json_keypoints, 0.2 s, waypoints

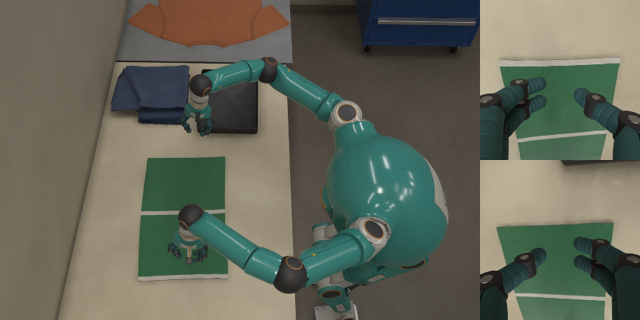R 615 -245 167, 13 -1 -99, -99 1 -13, 30, tips 0 -24 145, 12 23 146, -12 23 146. L 616 244 168, 12 0 -99, 99 -2 12, 30, tips 0 24 145, 12 -23 146, -12 -23 146. Base. Camera 457 950 1651, 0 -58 -81, -100 0 0
{"right": {"points": [599.4, -243.4, 285.6, 640.1, -244.7, 170.0, 590.5, -244.3, 163.4], "thumb": [0.0, -24.0, 145.4], "index": [11.5, 23.1, 146.4], "middle": [-11.5, 23.3, 146.1]}, "left": {"points": [601.7, 244.0, 286.9, 641.4, 244.0, 170.9, 591.4, 244.7, 164.7], "thumb": [0.0, 24.4, 145.2], "index": [11.5, -23.2, 146.3], "middle": [-11.5, -22.9, 146.3]}, "base": [0.0, 0.0, 0.000]}

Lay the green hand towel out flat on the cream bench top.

{"right": {"points": [601.2, -242.6, 283.2, 646.3, -244.1, 168.0, 586.9, -243.7, 160.3], "thumb": [0.0, -31.0, 145.4], "index": [11.5, 30.1, 146.4], "middle": [-11.5, 30.3, 146.1]}, "left": {"points": [602.2, 243.7, 284.4, 647.0, 243.6, 169.0, 587.3, 244.5, 161.6], "thumb": [0.0, 31.4, 145.2], "index": [11.5, -30.2, 146.3], "middle": [-11.5, -29.9, 146.3]}}
